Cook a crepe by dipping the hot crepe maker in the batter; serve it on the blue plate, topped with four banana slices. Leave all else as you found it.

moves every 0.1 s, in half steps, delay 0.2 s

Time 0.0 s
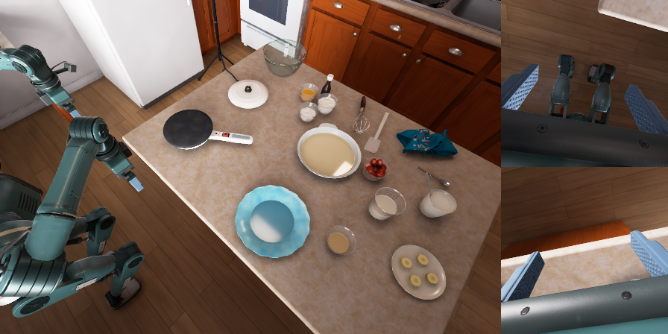C558 R407666338500600500427500568110e399623265 L346659398500600499573499432110e273618412

hold
R500498500 L500498500
R500490500e500490500 L500490500e500490500
R500478500e500478500 L500478500e500478500
R500468500e500468500 L500468500e500468500
R500462500e500462500 L500462500e500462500
R500452500e498456499 L500454500e501458498
R500448500e498454501 L500448500e501456498
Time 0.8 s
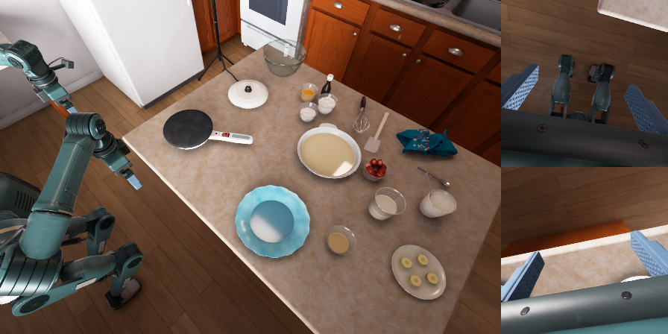C558 R407662338500600500427500568110e399619265 L346656398500600499573499432110e273614412

R500452500e499456502 L501452498e501456498
R500458500e500458500 L501458498e500458500
R500462500e500460500 L500460500e500458500
R500460500e500458500 L499458502e500460500
R500460500e500460500 L500460500e500460500
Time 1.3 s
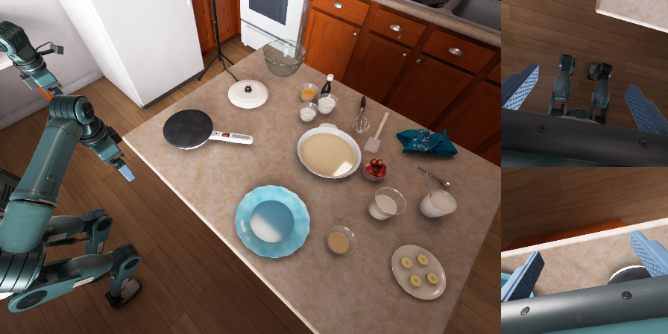C558 R407649338500600500427500568110e398607265 L346643398501600499573499432110e273602411

R500462500e500460500 L500462500e499460502
R500460500e500460500 L500460500e500458500
R500460500e500458500 L500460500e500458500
R500458500e500458500 L500458500e500458500
R500456500e500458500 L500456500e500458500
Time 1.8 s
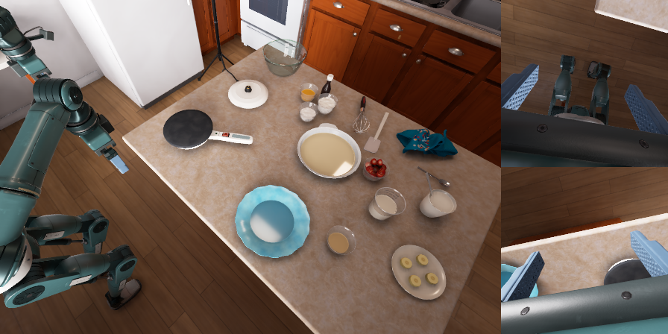C558 R407638338500600500427500568110e398596265 L346632398500600499573499432110e273591411

R500458500e500458500 L500458500e500458500
R500460500e500458500 L500460500e500458500
R500460500e500458500 L500460500e499458502
R500456500e500458500 L500458500e500458500
R500458500e500460500 L500460500e500458500
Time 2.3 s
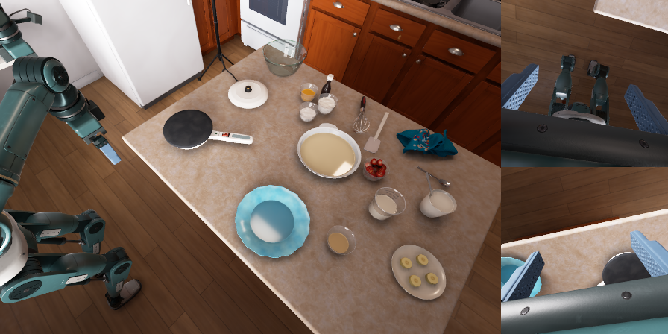C558 R407627338500600500427500568110e398585265 L346621398500600499573499432110e273580411

R500460500e500460500 L500460500e500460500
R500462500e500460500 L500460500e500460500
R500460500e500460500 L500458500e500460500
R500462500e500460500 L500460500e500460500
R500468500e502462499 L500468500e499462502
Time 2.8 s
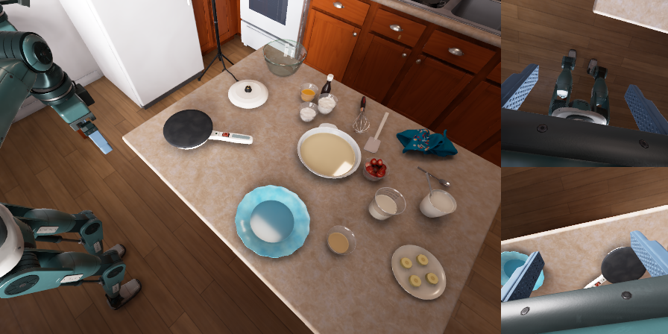C558 R407616338500600500427500568110e398574265 L346610398500600499573499432110e273569411

R500476500e504468499 L500478500e499466504
R500486500e502482499 L500488500
R500496500
hold
hold
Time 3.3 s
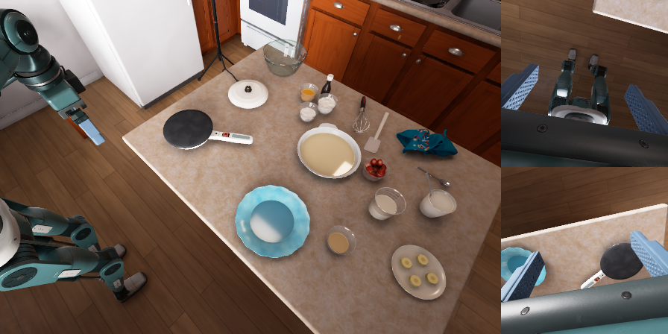C558 R407608338500600500427500568110e399565265 L346602398501600499573499432110e273560412

hold
B501499500
B506495499
B512489497
B518483496
B524478495
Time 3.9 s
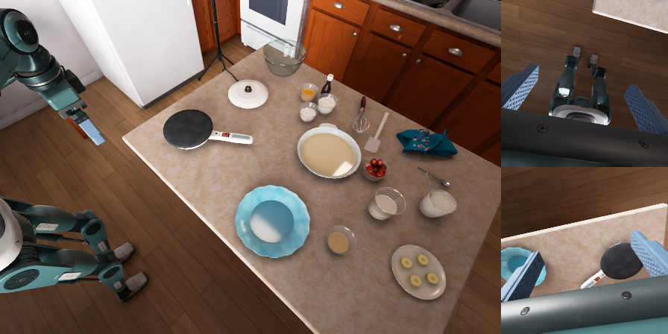C558 R407608338500600500427500568110e400565265 L347602398501600499573499432110e274561412

B529473494
B534470493
B537467492
B539464492
B540463492
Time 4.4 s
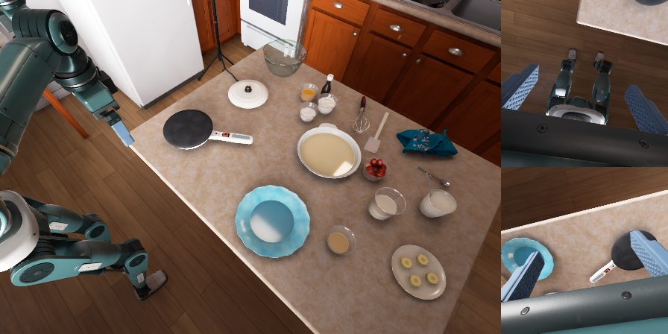C558 R426608337500600500428500570110e417565264 L367602398501600499572499430110e294561413

B540463491
B540464491
B538465492
B535468493
B531471493
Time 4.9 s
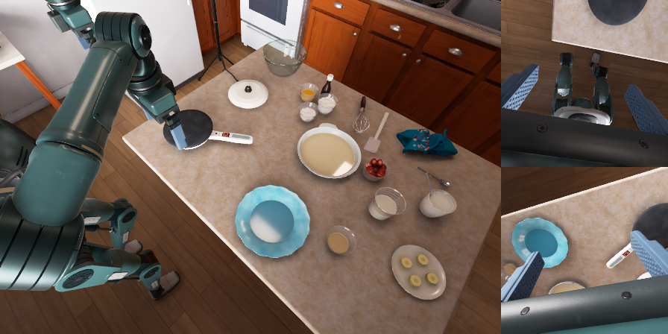C558 R453608335500600500430500572110e444565262 L395602398500600499570499428110e326561415

B527475494
B522480495
B516486497
B510491498
hold
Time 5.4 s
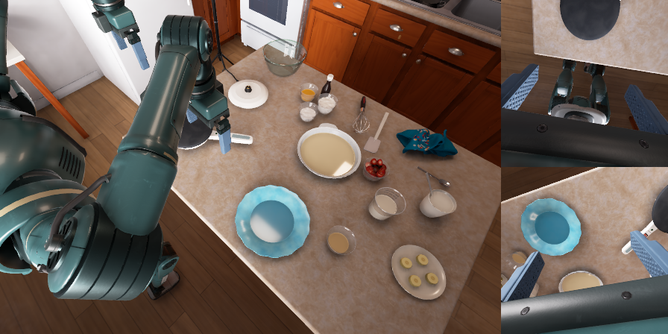C558 R479609332499600500432500574110e465565260 L422602397500600499568499426110e350561416

hold
hold
hold
hold
hold
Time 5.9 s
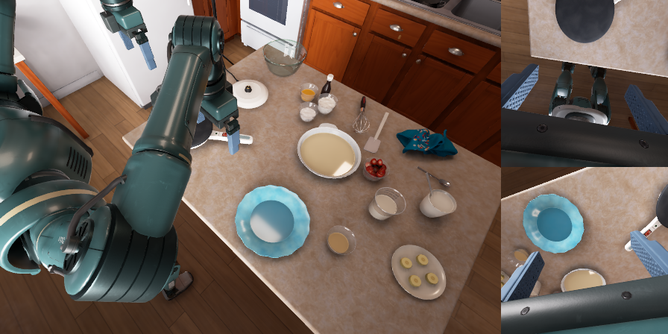C558 R481608332500600500433500574110e468565260 L425602396500600499568499426110e354561416

hold
R498500499500502500460 L500500500500500500460
R500506492503508503460 L506502502500504500460
R498514483511518507460 L512504503500508500462
R499528465520534511460 L522508504500512500500
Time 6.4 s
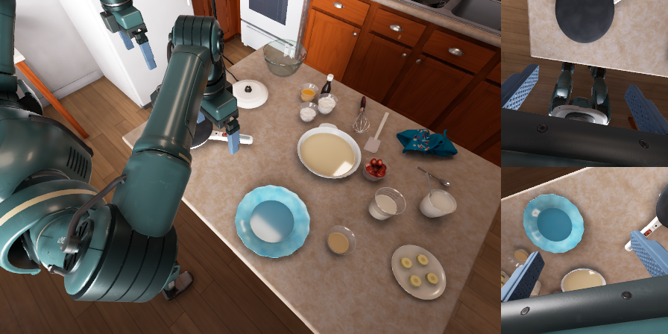C558 R481608332500600500433500574110e468565260 L426602396500600499568499426106e354561416

R499540450527550515468 L531512506500518500500
R498548437534564519500 L541522509500526500500
R497552433538570522500 L548530513500530500500
R497552439535568526500 L548538513502530501500
R497550448532564527500 L544544512502528501500
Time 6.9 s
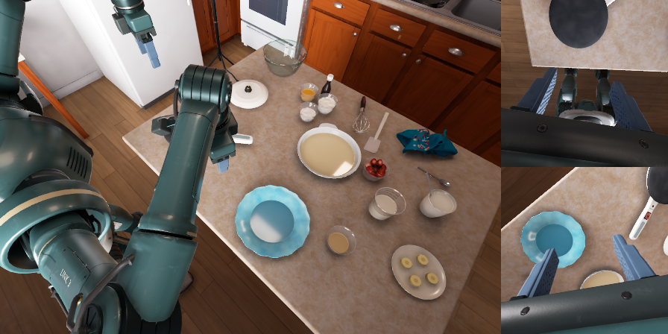C558 R481617322493597521465478591065e468581239 L432605398500600499556499417068e360564416

R498550454531564533500e476704467 L541550511500526500500e533524498
R497552458529564539500e458696487 L540556513501524498500
R497554464528564544500e440672499 L539560510501524498500
R497554472528560549500e428646508 L535562509500522500500
R496554482527558555500e419618508 L531562508500520500500
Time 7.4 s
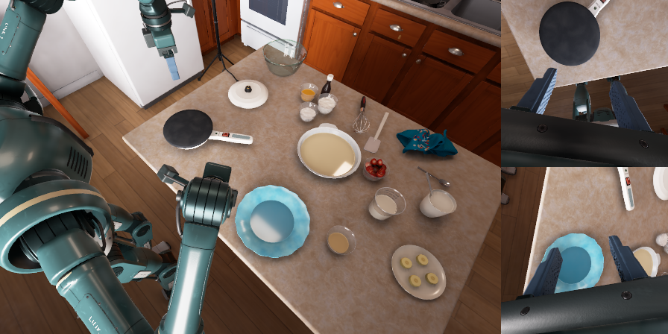C558 R480630308491583555530450581060e462631224 L444617401500600500534500406068e371571416

R494554490526556559500e415598509 L529564508500518500500
R494552498525552560500e414580511 L527566507500518500500
R494552507523548562500 L527566507501516498500
R493554519522544566500 L527566507501516498500
R493554527521542570500 L525566507500516500500
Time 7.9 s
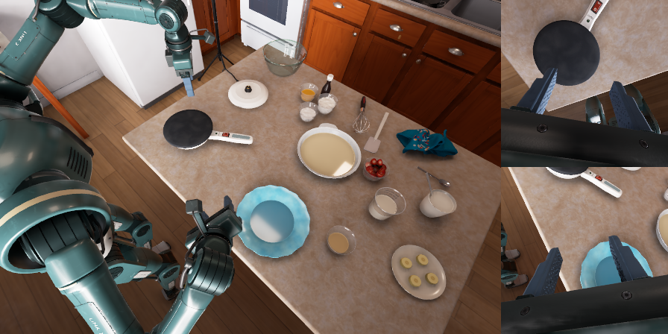C558 R478645304490561579586465538060e441662227 L453635404500600499516499401068e379580417

R493554535518538573500 L523566506500514500500
R493552544518534573500 L523568506500514500500e522536495
R492552554516530572500 L523568506500514500500e520536493
R492552562514528574500 L521568506501514498500e522538493
R492552570512526573500 L521568506501512498500e520540493
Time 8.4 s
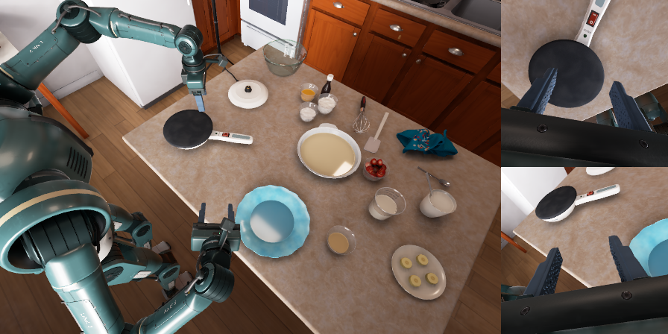C558 R476659312490538592597524500060e423674231 L459652405500600500502500400068e385591416

R492550578512522573500 L521568506500512500500
R492548585510520571500 L519566505500512500500
R491550589510516571500e490532555 L517564505500512500500
R492546585509514567500e489532559 L515552504500510500500
R494542579506514562500 L514542504500508500500
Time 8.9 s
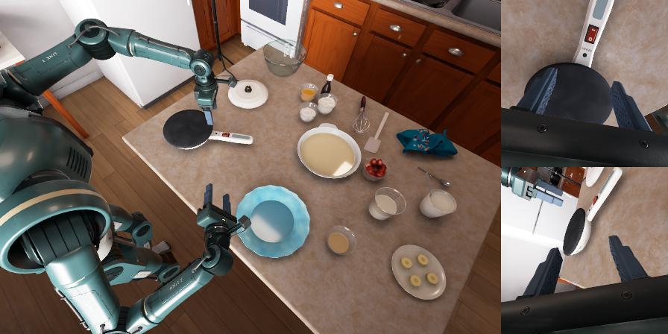C558 R474673332491521597559580488060e417681241 L465671407500600500490500400068e391602414

R495530559504510547500 L510528503501506498500
R497520536503506530500 L506518502
R498510516500504515500 L502508501
R500504506501502504500
R500500500
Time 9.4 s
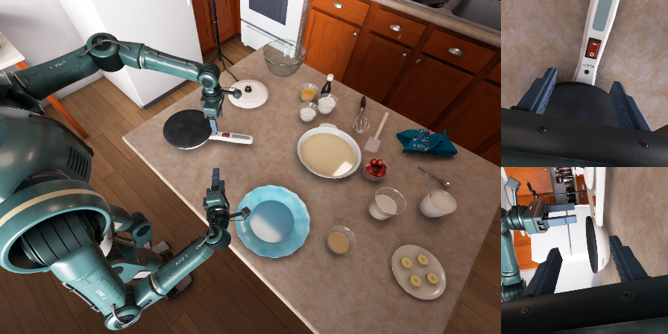C558 R472682350493511599514599490060e415687253 L468681408500600500484500401068e394609411

hold
hold
hold
L501510498
L501522496
L500540494
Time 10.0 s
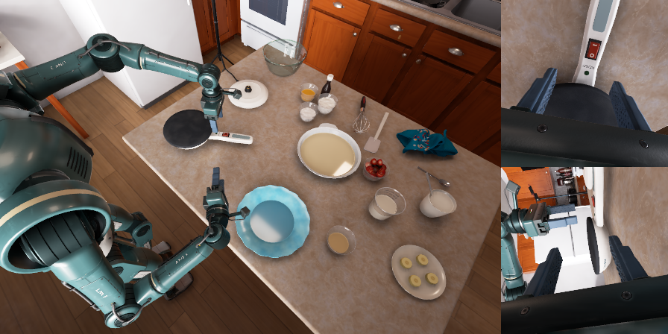C558 R472683351494511599512599490060e414687253 L468681408500600500484500401068e394610411

L500552494
L499558496e511526489
L499558496e509528488
L501550498
L501542498
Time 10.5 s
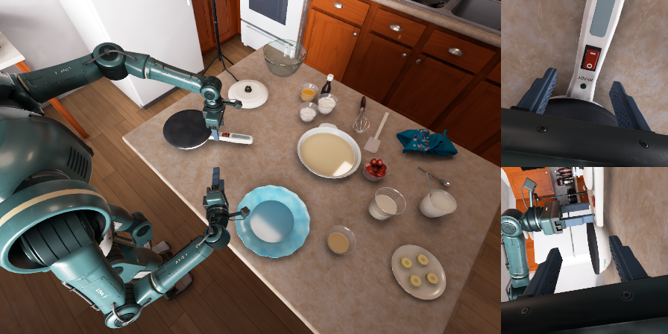C558 R472683351494511599512599490060e414687253 L468693407500600500484500401068e396615410

L499530502
L500518500
L500508500
hold
hold
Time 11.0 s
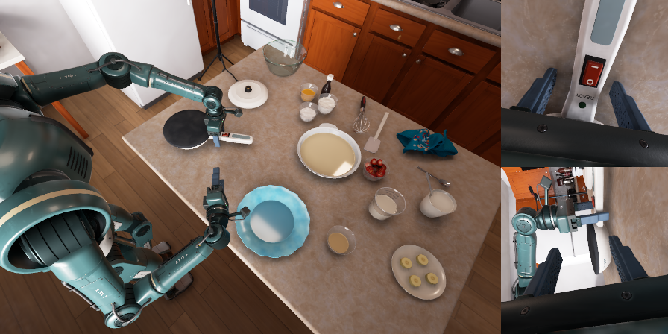C558 R472683351494511599512599490060e414687253 L468702406500600500484500401068e397622408

L500500500500500500460
L500500500500500500460
L500500500500500500460
L500500500500500500460
L500500500500500500460
L500500500500500500460
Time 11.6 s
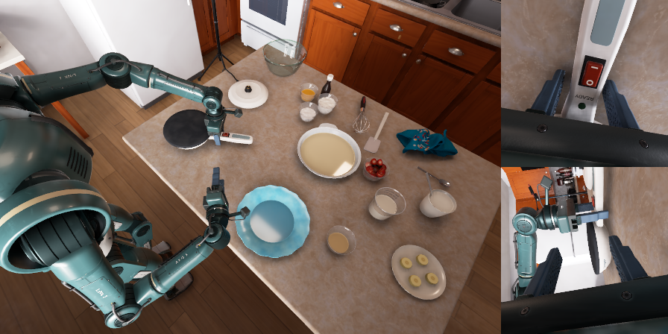C558 R472683351494511599512599490060e414687253 L468702406500600500484500401049e397622408

hold
hold
L500492500499500496500
L498484499498502491500
L494474490498508485500
L488470476496516484500
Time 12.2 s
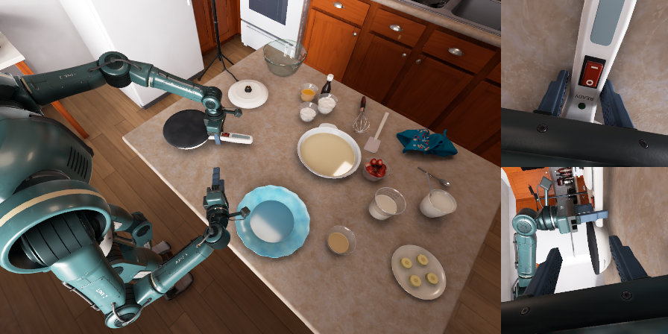C558 R472683351494511599512599490060e414687253 L468701406502600500483500401040e396621408

L481474456495528486500
Re498500499 L474480443496538491500e479472524
L471486437497542495500e484474514
R500500500 L468490440497542497500
R500506506 L467494446498538499500
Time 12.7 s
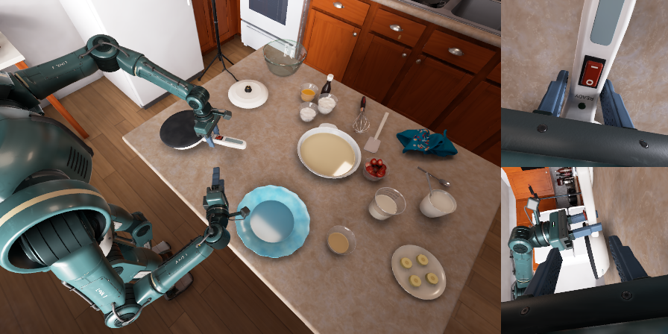C558 R472683351494511599512599490060e414687253 L464696398513599495465500406040e389614418

R498510514 L471494453500534500500
R497516526 L478496467499524502500
R496516538 L485498479499514502500
R496514553 L492498490499506502500
R496510563
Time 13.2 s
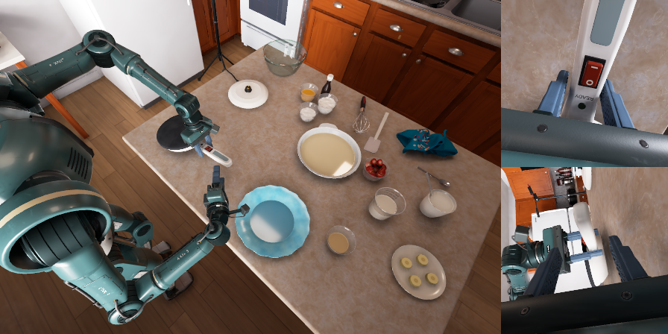C558 R471685354494511599512599490060e415688255 L457695385513599490437500423040e387612420

R495510565e510506548
R495508565e508504550
R495506559e509504544
R497506549e509504536
R500504533
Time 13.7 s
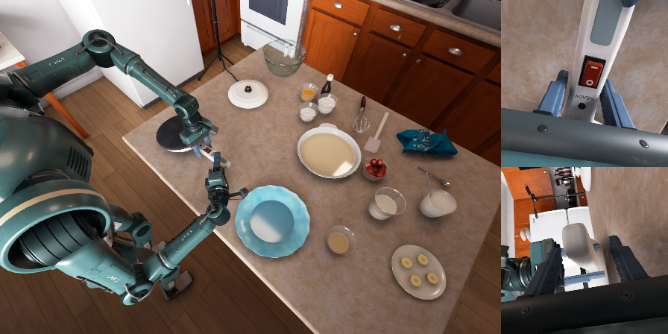C558 R470688372493511599512599490060e417690267 L456694383512599489434500425040e387611420

R499502520
R497502510
hold
hold
hold
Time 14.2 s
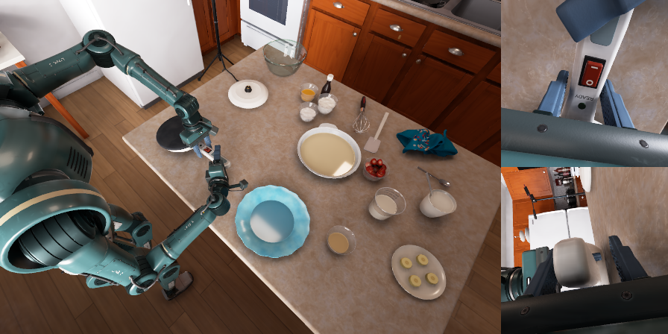C558 R469689378493511599512599490060e419691273 L456695383512599489434500425040e387611420

R502500501
R501500504
R500500508
R497500510
R499500510
R500500508
R500500500 L500498500
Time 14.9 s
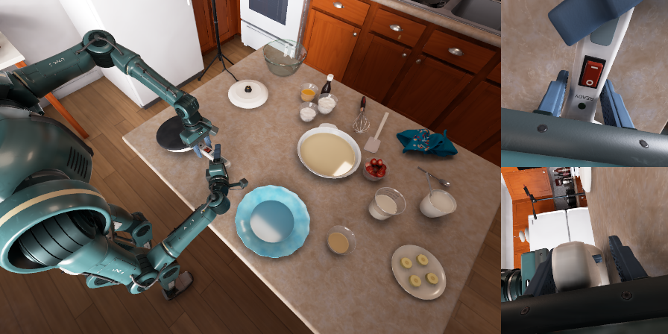C558 R469689380494511599512599490060e419691274 L456695383512599489434500425040e387611420

hold
R499500498
hold
hold
hold
R499500498500500500460
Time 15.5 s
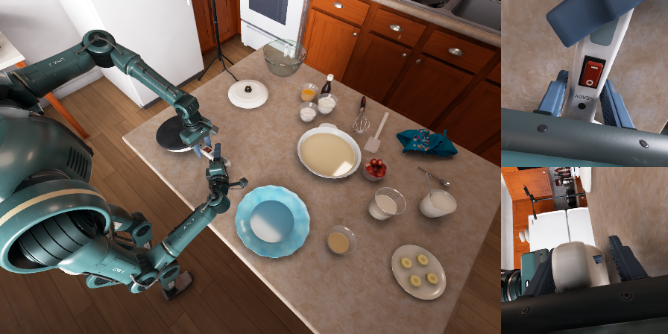C558 R469689380494511599512599490060e419691274 L456695384512599489435499424040e387611420

R499500498500500500460
R501500498500500500460
R501500498500500500460
R500500500500500500460
R500500500
hold
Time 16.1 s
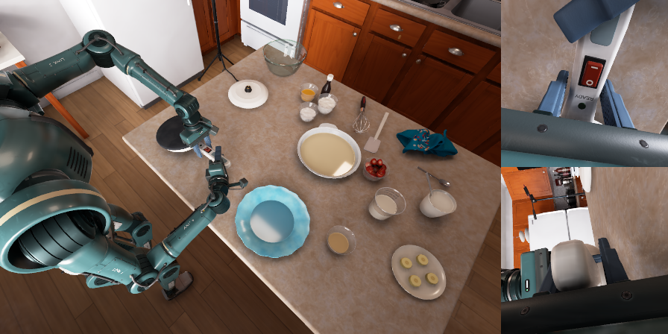C558 R469689380494511599512599490031e419691273 L456695384512599489435499424040e387611420

hold
L498498499498500499512
hold
hold
hold
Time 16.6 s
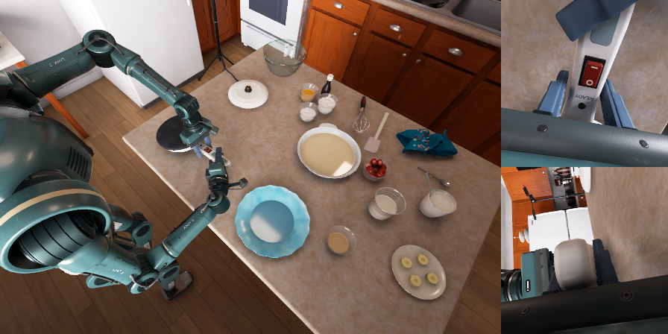C558 R469689380494511599512599490022e419691273 L456695384512599490435500424045e387611420

L500496500
R500498500 L498486501
L497472503
L495456505
L493454504
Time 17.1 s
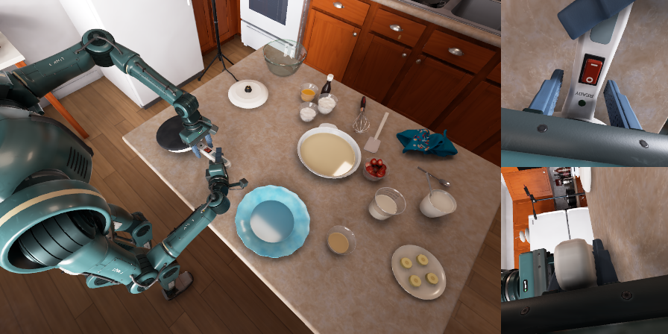C558 R469689380493511599512599490022e419691274 L456693384512599489435499424052e386611420

L495462503
L498478499501500502460
L504490499505500505460
L510494494510500511460
L513492489514500516461
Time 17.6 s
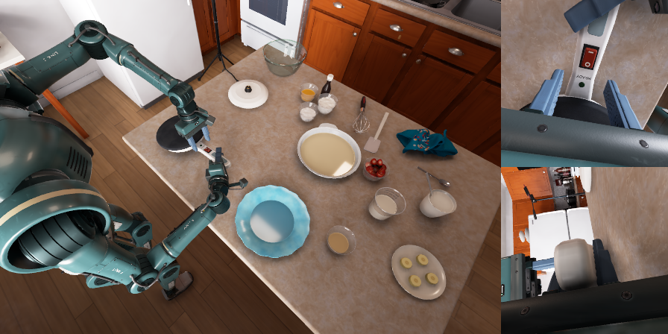C558 R469689380494511599512599490022e419691274 L455683385512599489435499424048e384606422

L518490486519500522500e554484438
L521488483522500525500e559490425
L522488481522500525500e554498421
L519494484518500519500
L513502491511500511500
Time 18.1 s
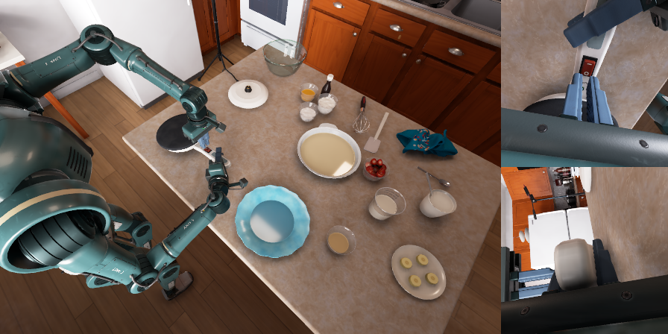C558 R469689380494511599512599490022e419691274 L459681382496600503435500424003e395603409

L505508495505500505500
L502508499
hold
hold
hold
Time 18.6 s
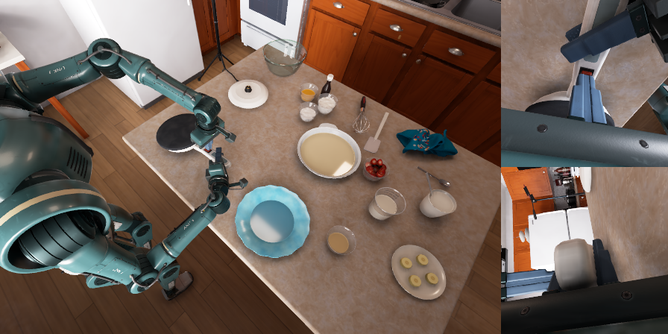C558 R469689380493511599512599490022e419691274 L461681379485598512435499424000e402606398

L500502500
L500506500
L501510498
L501512498
L501512498
L502512501
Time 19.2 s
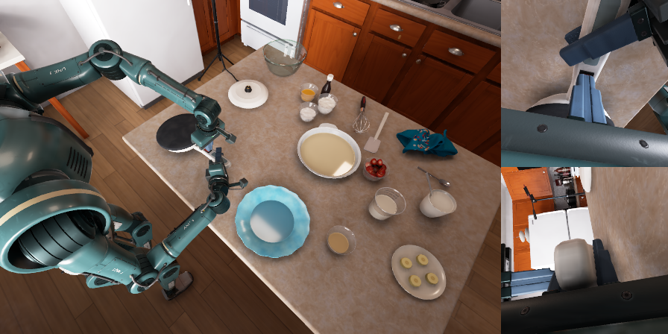C558 R469689380494511599512599490022e419691274 L461683379486598512435499424000e402606398

L502512499
L502516499
L502516499
R500498500500500500500 L500498500
hold
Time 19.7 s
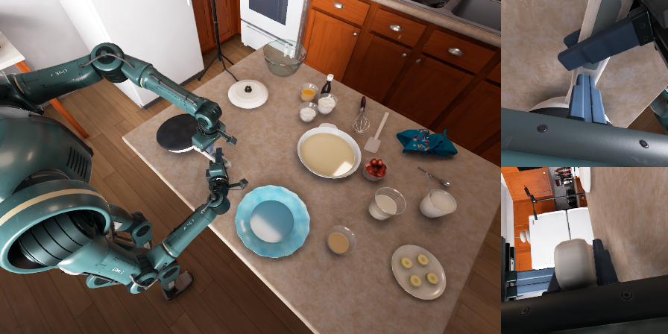C558 R470689380494511599511599490022e419691274 L462685378485598512435500424000e403608397

L499498502
hold
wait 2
L498490501
R500500500 L495474503
L492450506
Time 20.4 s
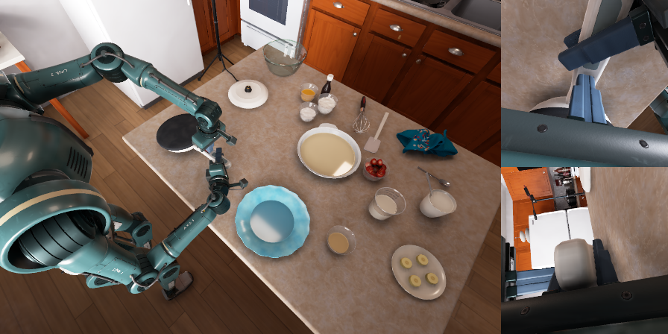C558 R470689380493511599511599490022e419691274 L462685379486598512435499424000e403608398

L486432507500502500500
L472428503499506498500e471442530
R500498500 L459434498495510495500
R500488500 L442450493490512491500
R502474501 L427466487484516490500
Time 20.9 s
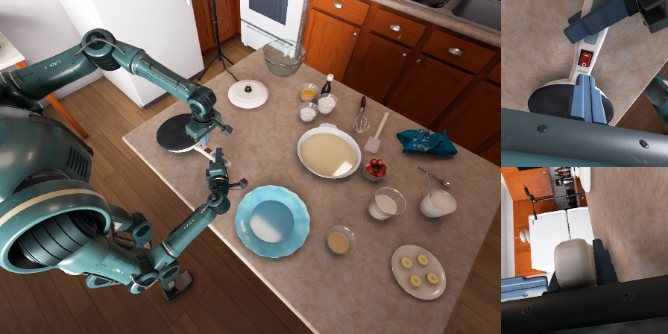C558 R470689380493511599511599490022e419691274 L458671380487598512434500425000e399599403

R520460501502506501500 L412482481479522486500
R543452503507512506500 L405492475477524484500e414486577
R576458503511520511500 L408498474479522484500e416494567
R602472504513526512500 L417500476481520485500e426502553
R614484505512530509500 L441500482486514490500
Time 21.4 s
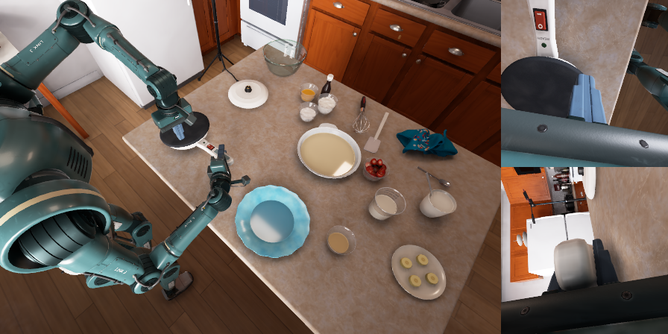C558 R474683380498513599514598487022e422690274 L439663376500600499422499437000e380591421

R614486505510532509500 L463500490491510494500
R615484503510530509500 L483500493
R617482502511530507500
R615484501513530507500e539484549
R614484501513530507500e538480553
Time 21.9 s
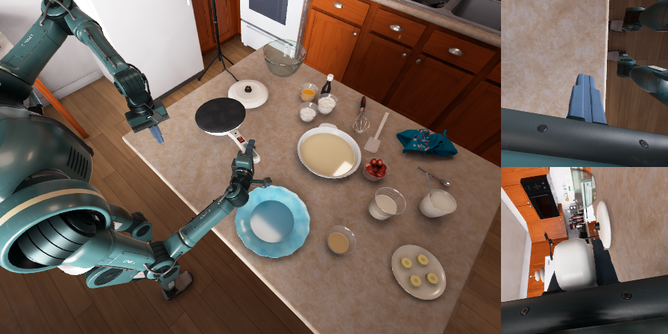C558 R503679382524508597507599490022e431689284 L425663372508599488415501447000e368591430

R614482501511528507500e542474552
R614482501511528505500e547468550
R606484499513526506500e545468547
R591484499511524505500e541468542
R564484500509516504500e532472529 L498500499498500499500
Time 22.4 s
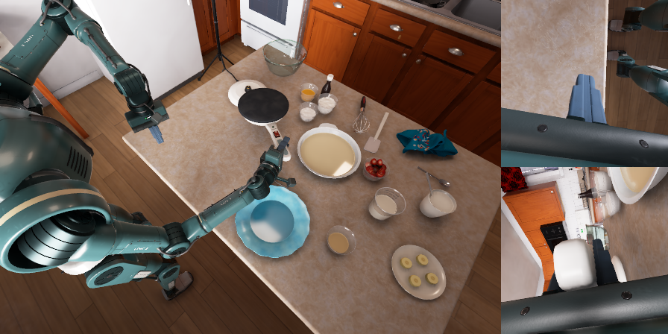C558 R534676382550506586502600493022e443682296 L425663372508599488415500447000e368591429

R537488500510510503500e520480518
R515490500e509492506
Re501498502
hold
R496492499
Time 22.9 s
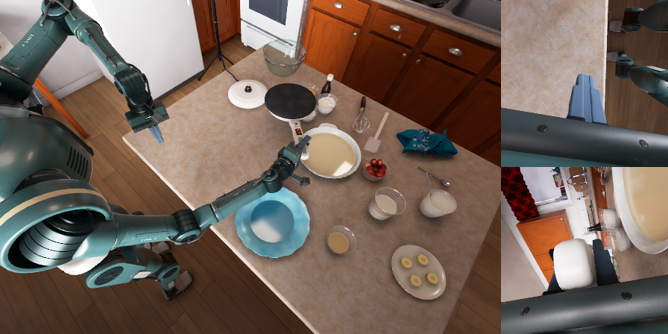C558 R550675383562505578499600495022e450676303 L425663372508599487415500447000e368591430

R496494499510500501500
hold
R498492499510500501500 B500502503
R498492499 B500508511
B499517521
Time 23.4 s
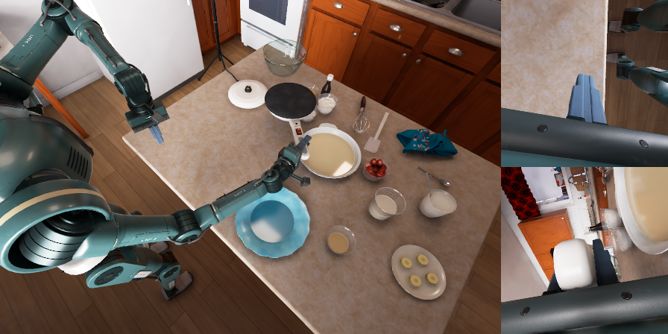C558 R550675383562504579500600496022e450676303 L425663372508599487415500447000e368591430

L497500503500500500500 B498524530
B497529537
R494490500508500500500 B497530539
R497492497 L499498498 B498528536
B499523529
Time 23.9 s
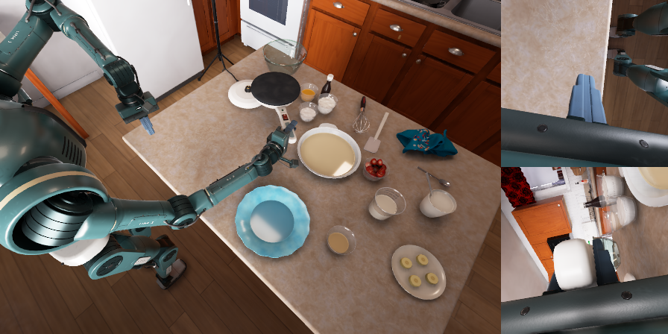C558 R537675404555503583500600496022e444676317 L413663384509599488420500440000e351591436

B499515519
B499506508
hold
hold
hold
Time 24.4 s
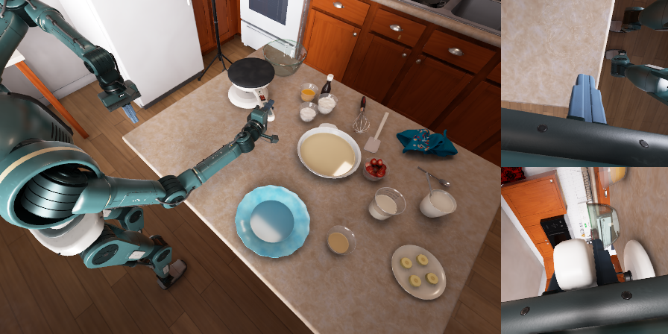C558 R519675427547503588501600496022e435676331 L398663395510599489426500433000e332591441

hold
hold
hold
hold
R492502508
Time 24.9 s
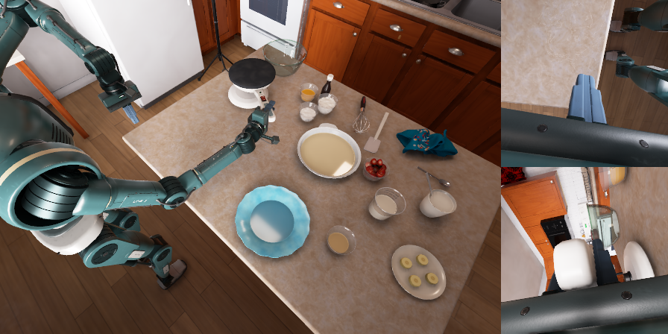C558 R520675426547503588501600496022e436676330 L399663394510599489426500433000e333591441

R483508518
R477518525
R475524524
R482522514
R493514504
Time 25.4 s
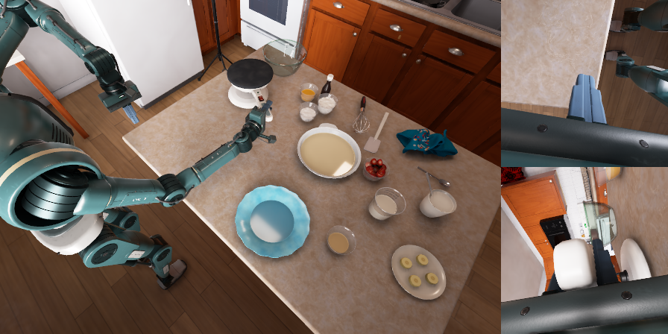C558 R517679430548503588501600496022e434676333 L399663394510599489426500433000e333591441

hold
hold
hold
R497492497
hold
R497494497
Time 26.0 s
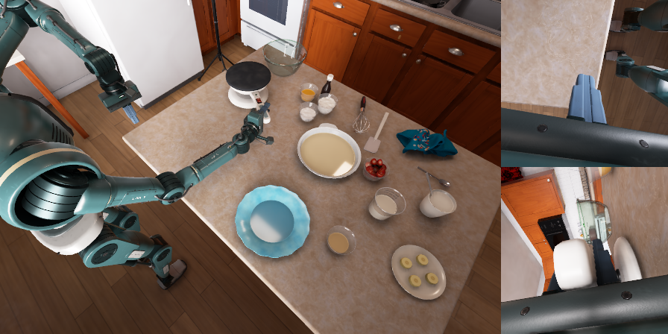C558 R516683432547503588501600496022e433676334 L399663394510599489426500433000e333591441

R497498497
R497502497
R498504499
R498504499
R498502499
R497504497
